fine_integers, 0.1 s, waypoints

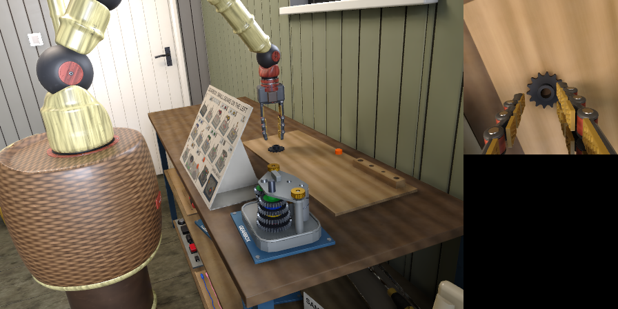R 577 352 73, 0 -1 -100, 100 3 0, 42. Base. Camera 428 -910 494, -1 93 -36, 99 -3 -10
57677,35231,7254,21854,22476,-74,4184,0,0,0

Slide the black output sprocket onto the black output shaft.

57655,35071,6847,22042,22312,88,4184,22,53,3
